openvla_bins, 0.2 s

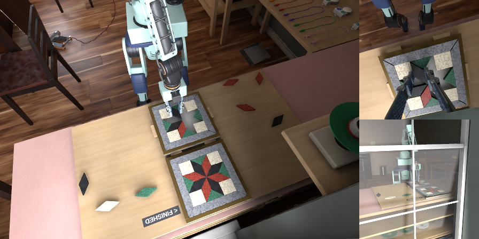R -21 -41 973, 4 51 86, 94 -30 14, 33. Base. Camera 870, -4 -51 -86

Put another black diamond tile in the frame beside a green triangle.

129 128 128 128 128 128 82 128 128 128
